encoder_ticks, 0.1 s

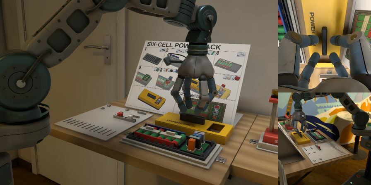R joints 49 -2 37 69 1 73 15, 484 -477 879, 0 0 -100, 44 -90 0, 43, tips 0 -31 158, 30 0 157, 0 31 157, -30 0 157. Torso joints 490. Base. Camera -248 -485 1095, 94 23 -24, 24 -97 2
2610,2027,2475,2835,2062,2883,2220,43,0,-31,158,30,0,157,0,31,157,-30,0,157,490,0,0,2048

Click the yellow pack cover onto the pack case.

2610,2028,2479,2846,2060,2867,2219,43,0,-31,158,30,0,158,0,31,157,-31,0,157,490,0,0,2048
